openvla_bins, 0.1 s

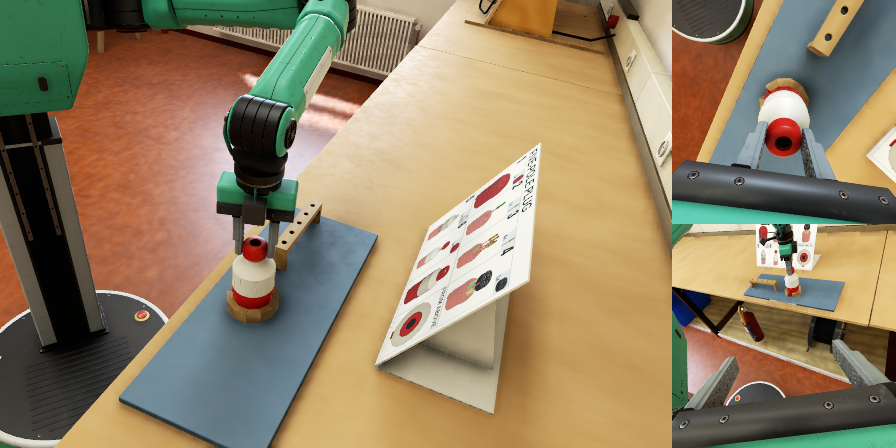R -670 -163 545, 75 40 52, 18 64 -75, 110. L -126 36 776, -14 79 60, 99 12 6, 39. Camera 652, 13 -79 -60

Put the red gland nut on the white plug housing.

128 128 128 128 128 128 255 128 128 128 128 128 128 123
